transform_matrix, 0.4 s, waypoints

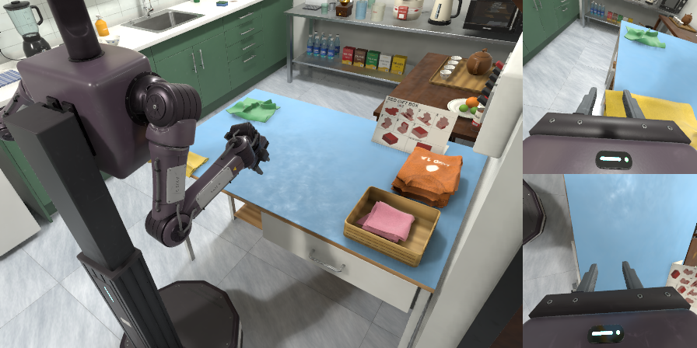R 400 -233 980, 47 0 -88, 88 0 47, 45. L 455 413 885, 87 -8 -48, -1 -99 14, 48. Base. Camera -413 -777 1739, 64 44 -63, 52 -85 -6
right matrix: 0.001 0.885 0.466 0.400 1.000 -0.001 0.000 -0.233 0.000 0.466 -0.885 0.980; gripper: 0.045
left matrix: 0.486 -0.010 0.874 0.455 0.118 -0.990 -0.076 0.413 0.866 0.140 -0.480 0.885; gripper: 0.048
base: 0.000 0.000 0.000

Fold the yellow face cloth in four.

left matrix: 0.334 0.134 0.933 0.451 0.543 -0.836 -0.074 0.438 0.770 0.532 -0.353 0.868
